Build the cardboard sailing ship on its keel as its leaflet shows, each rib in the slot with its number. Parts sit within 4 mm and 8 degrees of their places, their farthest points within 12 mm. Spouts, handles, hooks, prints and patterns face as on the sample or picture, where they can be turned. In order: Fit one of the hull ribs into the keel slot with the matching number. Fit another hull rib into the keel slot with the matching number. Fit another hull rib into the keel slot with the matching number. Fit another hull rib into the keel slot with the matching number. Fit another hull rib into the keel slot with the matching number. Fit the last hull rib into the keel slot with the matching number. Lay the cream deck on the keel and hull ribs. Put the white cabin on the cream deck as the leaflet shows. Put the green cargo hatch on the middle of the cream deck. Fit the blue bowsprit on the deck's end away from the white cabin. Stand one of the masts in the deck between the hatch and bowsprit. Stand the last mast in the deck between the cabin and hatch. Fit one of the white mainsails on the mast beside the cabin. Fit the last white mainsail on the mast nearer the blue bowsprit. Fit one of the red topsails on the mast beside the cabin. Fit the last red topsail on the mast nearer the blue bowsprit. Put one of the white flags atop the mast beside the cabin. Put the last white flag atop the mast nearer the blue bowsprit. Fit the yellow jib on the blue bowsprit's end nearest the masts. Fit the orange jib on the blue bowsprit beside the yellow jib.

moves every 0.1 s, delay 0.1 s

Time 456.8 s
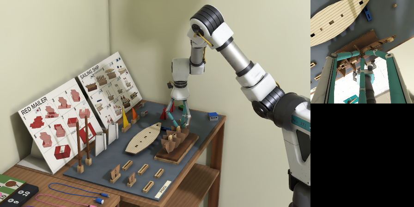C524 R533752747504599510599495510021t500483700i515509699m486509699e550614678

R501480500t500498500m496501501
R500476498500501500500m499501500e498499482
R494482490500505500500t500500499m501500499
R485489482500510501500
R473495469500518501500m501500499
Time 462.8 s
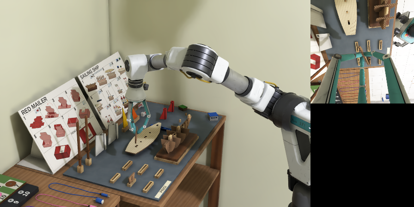C524 R485735699499600499555500416001t500495699i508506699m495502699e541634629

R550498553501470500500
R550499553501470500500
R550500553500470500500e507474551
R549499553500470500500e509475554
R549499553500470500500e511476557
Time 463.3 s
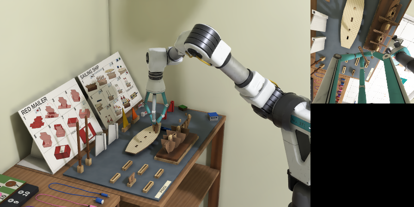C524 R505735721499600499584501446001t500495699i508506699m495502699e544622645

R550499553501471499500e513479557
R550499553501471499500e515481558
R550499553501471500500e518484559
R549500552501471500500e514491554
R544500548501473500500e503501542
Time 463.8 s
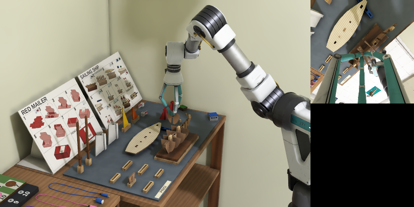C524 R525735743499600499599501484001t500495699i508506699m495502699e551612668

R538500540501477500500e493509530
R526501528501484500500e490511520
R516504516e492509515
R508509507500496499500e494508514
R504513502e494507514
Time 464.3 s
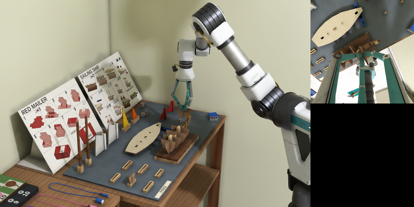C524 R537736756499600499600501509001t500495699i508506699m495502699e552612679

R502512500e495506511
Re496505508
hold
hold
hold
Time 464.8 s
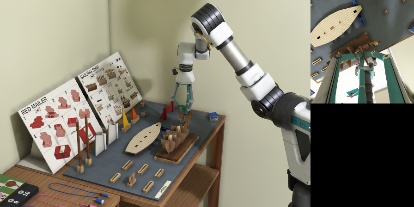C524 R537740756500600499600500510001t500495699i508506699m495502699e552613682

hold
R500499499502497499500
R499499498503495497500
R499502497504494496500
R499504497503494496500
R500505498502496498500
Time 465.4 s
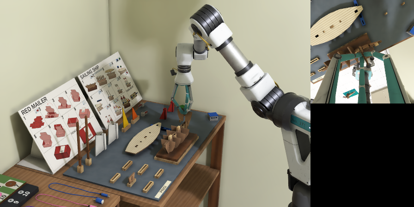C524 R536741756503600503599497515001t500495699i508506699m495502699e551614680

R501505499
R502505500
R502505500
R501507500
R501510499
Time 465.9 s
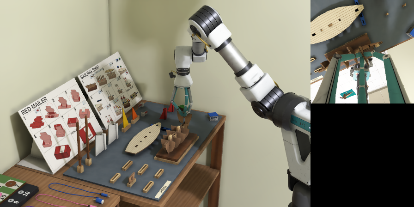C524 R536743756504600504598495517001t500495699i508506699m495502699e549615680

R501515499
R502519499
R502520500t500514494
R502517500
R501511500
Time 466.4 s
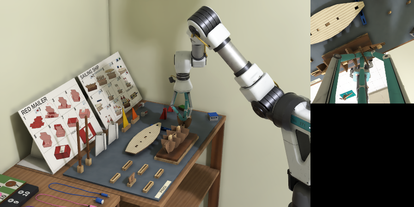C524 R536749756504600504598495517000t500495698i508506699m495502699e549616683

hold
hold
Rt500513495
hold
hold
Rt500507497i490493496m509495496
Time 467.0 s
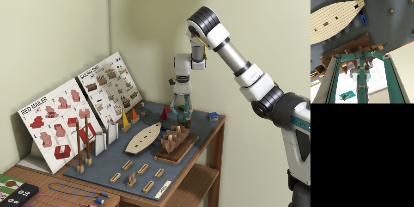C524 R536751756504600504598495517000t500495698i508506699m495502699e548617685

Rt500500499i500500501m500500501
Rt500499500i501500500m499501500
Rt500499500i501501500m499501500
Rt500498500i501501499m499501499
Rt500498500i502501500m498502500
Rt500491500i507503499m491506500
Rt500491501i506502500m491507501
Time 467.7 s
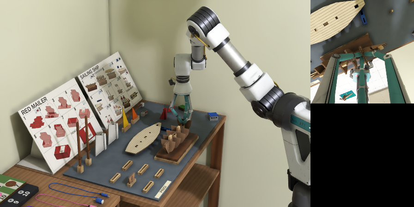C524 R536752756504600504598495517007t500492698i510508699m493503699e548617685

R502498499i503500500m494504500
Rm499501500
R501497499
R501496500
R501492500
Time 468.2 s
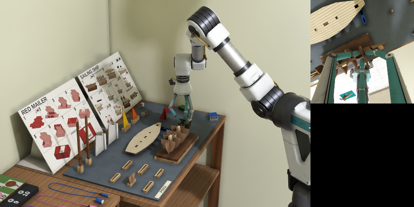C524 R536752756504600504598495517022t500483699i515509699m485509699e548617685

R502486500
R503483500501501500500
R504482502502502500500
R505485503504504501500
R506490506505505501500
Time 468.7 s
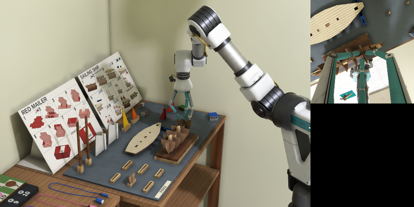C524 R536747756504600505599495517022t500483699i515509699m485509699e549616682

R506495506505505501500
R505501504
R503505502
R502508500
R501509500
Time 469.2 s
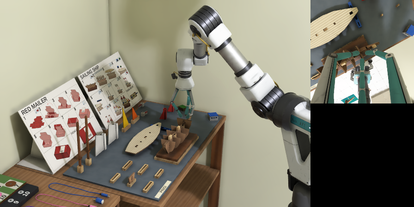C524 R538746758504599510599495511022t500483699i515509699m485509699e549615680

R501510500
R501512500
R502514499
R502515500m499500501
R502513500
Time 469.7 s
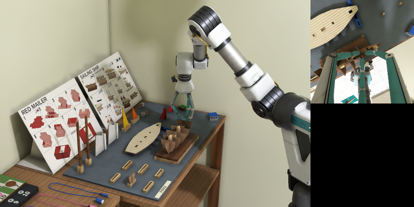C524 R538750759504599510599495511022t500483699i515509699m486509699e549616683

R502510500
Rm499500501e494507506
R502506499t500499501
Rm498500502
hold
